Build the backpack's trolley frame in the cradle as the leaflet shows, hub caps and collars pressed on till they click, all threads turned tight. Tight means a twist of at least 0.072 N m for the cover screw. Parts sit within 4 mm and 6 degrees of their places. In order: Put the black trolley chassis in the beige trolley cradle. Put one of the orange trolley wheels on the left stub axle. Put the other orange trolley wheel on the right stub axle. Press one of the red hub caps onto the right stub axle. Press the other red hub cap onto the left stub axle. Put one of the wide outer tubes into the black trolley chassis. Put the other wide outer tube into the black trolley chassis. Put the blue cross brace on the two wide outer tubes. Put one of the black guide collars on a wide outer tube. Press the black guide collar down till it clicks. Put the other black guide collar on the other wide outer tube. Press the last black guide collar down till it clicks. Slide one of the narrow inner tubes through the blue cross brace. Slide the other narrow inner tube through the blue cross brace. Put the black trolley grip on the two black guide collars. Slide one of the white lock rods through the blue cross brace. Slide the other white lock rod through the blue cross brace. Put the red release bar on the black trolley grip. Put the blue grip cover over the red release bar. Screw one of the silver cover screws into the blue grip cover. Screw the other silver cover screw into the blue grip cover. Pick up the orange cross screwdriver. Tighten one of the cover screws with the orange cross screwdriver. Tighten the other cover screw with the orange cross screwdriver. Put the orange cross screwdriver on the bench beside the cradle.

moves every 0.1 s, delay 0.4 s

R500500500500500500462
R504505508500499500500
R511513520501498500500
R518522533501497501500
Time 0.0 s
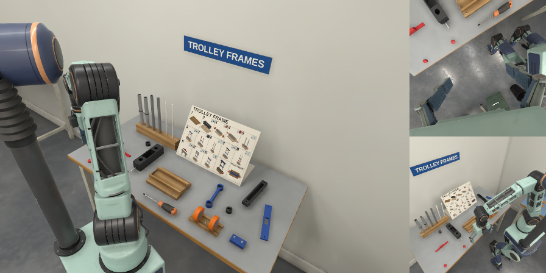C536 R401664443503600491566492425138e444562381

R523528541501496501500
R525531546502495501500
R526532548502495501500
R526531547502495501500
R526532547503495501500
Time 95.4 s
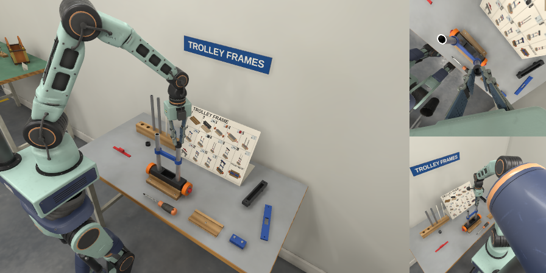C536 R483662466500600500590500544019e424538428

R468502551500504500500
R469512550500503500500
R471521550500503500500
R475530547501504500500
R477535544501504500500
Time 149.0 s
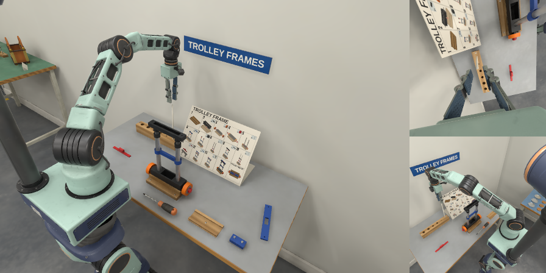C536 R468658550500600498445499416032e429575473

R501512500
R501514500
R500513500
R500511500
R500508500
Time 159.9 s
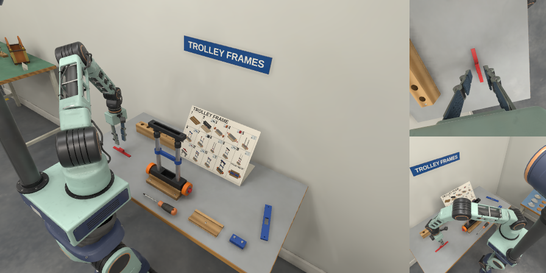C536 R395720531501600498444499417036e390586474

R501507500501500500500
R502514501
R501516500
R500516500
R500513501
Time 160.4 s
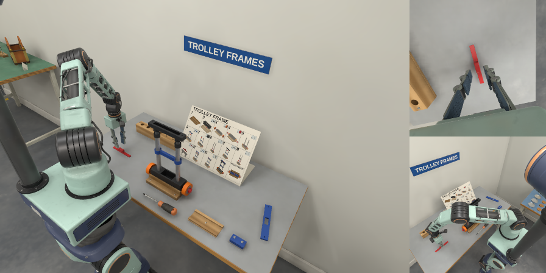C536 R394724532500600500444500417036e390588474

R500510500
R500505500
R500502500
hold
R500501500500500500464
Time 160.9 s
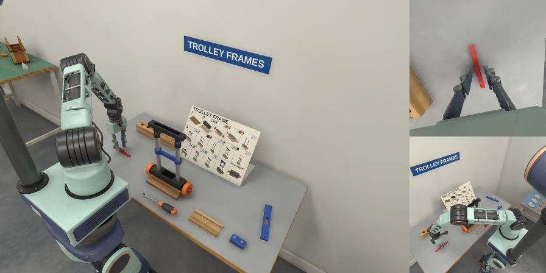C536 R395732532500600500444500417036e390594477

hold
hold
hold
hold
hold
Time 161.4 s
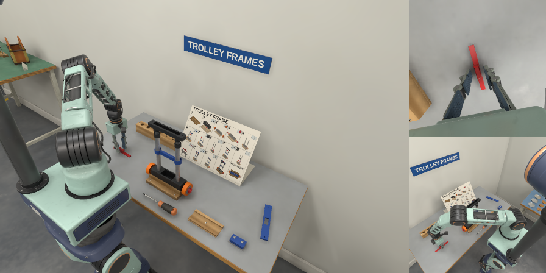C536 R395733532500600500444500417028e390594477

hold
hold
R501484499
R504467497
R511453493
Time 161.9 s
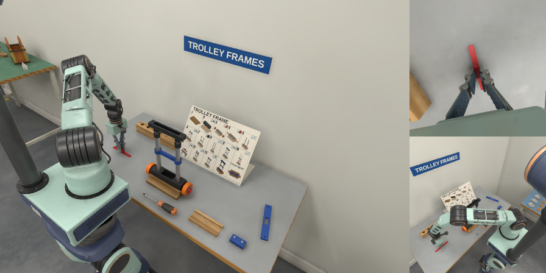C536 R395733532500600500444500417013e390594477

R518449488
R522445485
R523445484
R525443484
R524444484499500500500
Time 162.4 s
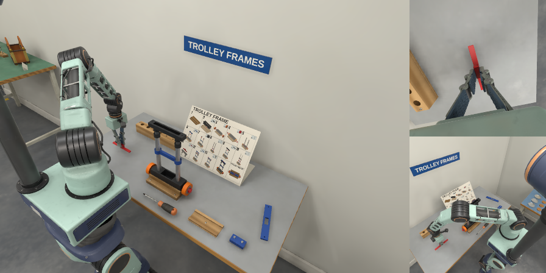C536 R399714529500600501444501417013e392578471

R525444484
R525445483
R526445482
R527445482
R528448481
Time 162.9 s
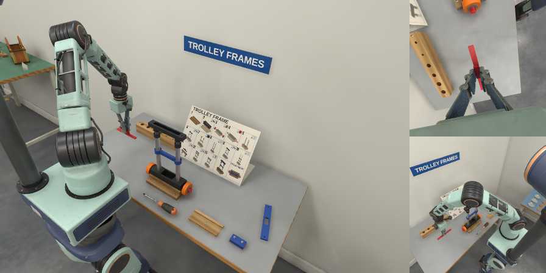C536 R411687522500600501445501417013e400555456

R530449479
R532452476
R534457473
R540466467
R543477461
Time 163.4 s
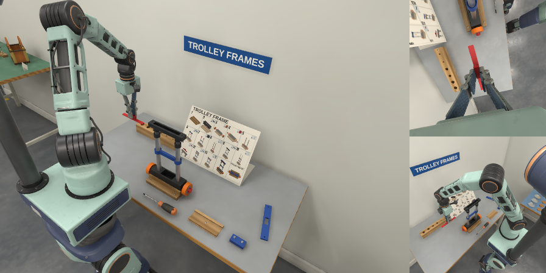C536 R428654511500600501444501417013e408540437

R544487458499499500500
R543494457
R542500456
R541505457
R531511466
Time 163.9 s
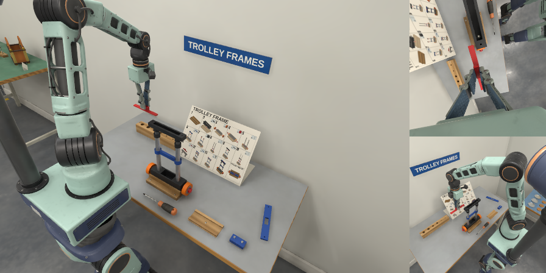C536 R448639495500600501445501417013e418532419

R519514479
R508510491
hold
R500500500
hold
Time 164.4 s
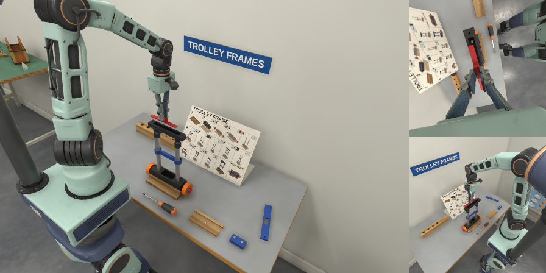C536 R469642474499600500445500416013e422530413

hold
R500502501502500502500
R499505501503500504500
R500507500
R500506500
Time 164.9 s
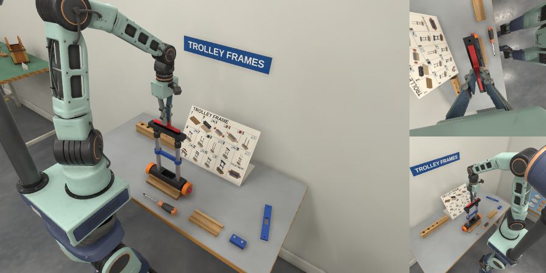C536 R470643474500600500445500416013e422530413

R501504499
R502503498
R502504499499500498500
R500505500498500497500
R498506501498500497500
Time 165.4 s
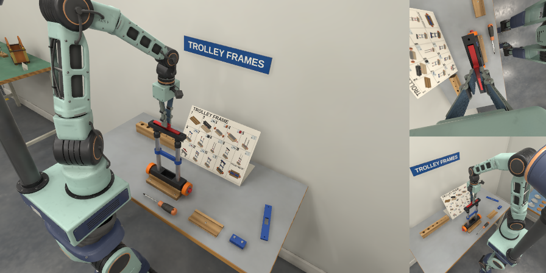C536 R470646474496600502445500416013e423531415

R498506502499500498500
R499504501499500499500
hold
hold
hold
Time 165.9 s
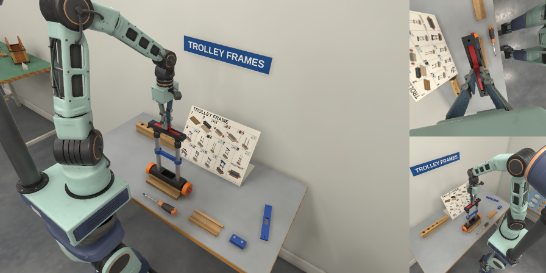C536 R470648474501600500445500416013e422531417

R500501500500500500514
hold
hold
hold
hold
hold
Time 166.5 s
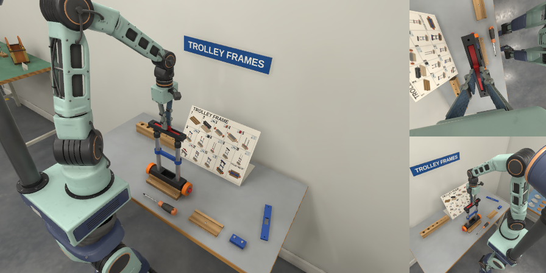C536 R470649474500600500445500416026e422531417

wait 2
R502485498
R507472494500501500527
R523478481501507499500
R539494468501512499500
R548505463502515500500
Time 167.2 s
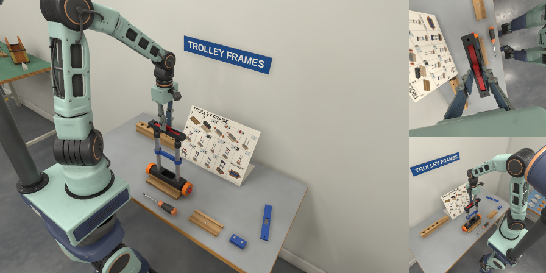C536 R470646474501600500445500416027e422531415

R549511464502515500500
R549519470502515499500e516508528
R550526477503515499500
R550533483503515499500
R549537487502515499500
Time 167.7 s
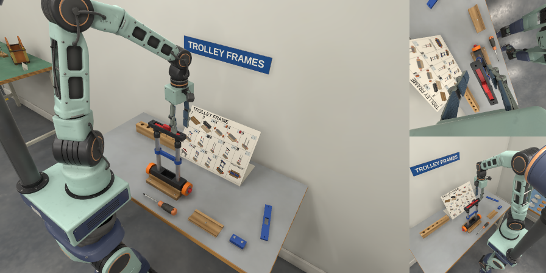C536 R491643459501600503429503430054e427531413

R547540490502515499500
R545541492503515500500
R545541490503515500500
R544540488503515499500
R544540485503515499500
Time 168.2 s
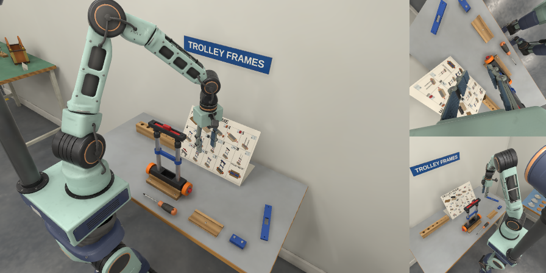C536 R518661451502600507412505453054e445542434

R543539483503514500500
R544539482504515500500
R543538481504515500500
R542538479504515500500
R543538478503515500500
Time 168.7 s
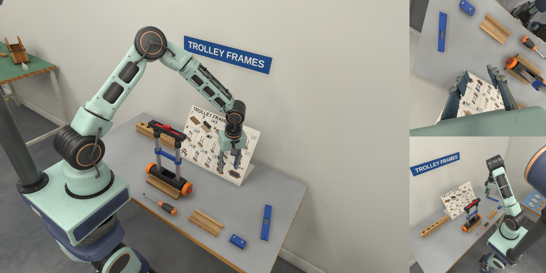C536 R543683444503599511402505479054e470561440

R543538478503515500500
R543538478504515500500
R542537478504515500500
R540536479503514501500
R531533485503510500500
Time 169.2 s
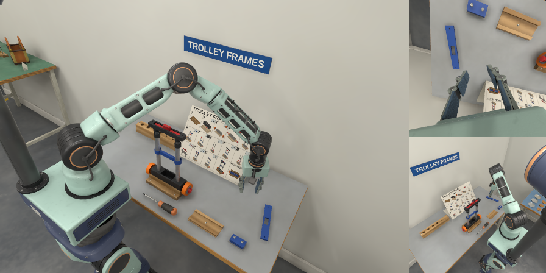C536 R569707432504599516401502511054e492585433

R520527491502506499500
R510515497501503499500
hold
hold
hold
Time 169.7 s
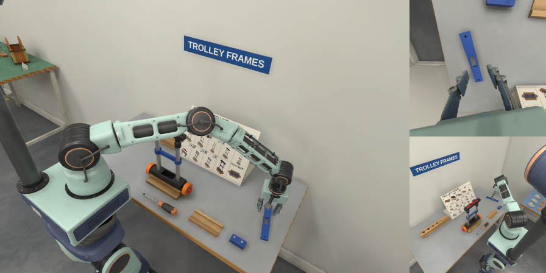C536 R585724423505598520404499529054e505612419

hold
hold
R500508501
R500516501
R500520500
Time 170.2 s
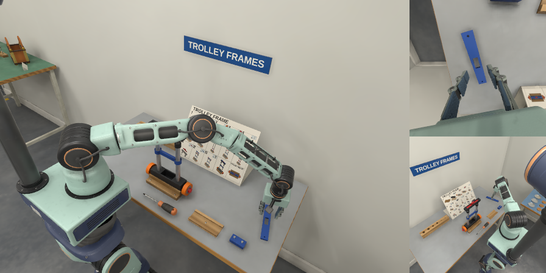C536 R586724423506598520404500529054e505614418

R501518500
R500515500
R500512500
R500507500
R500503499
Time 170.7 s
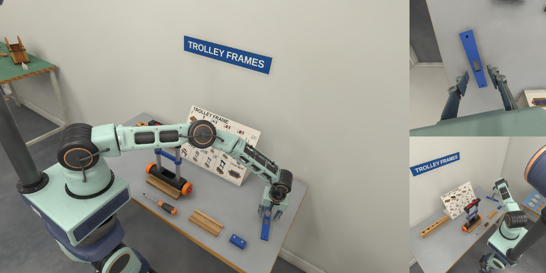C536 R586732424506598520404499529054e505620417

hold
R500500500500500500465
hold
hold
hold
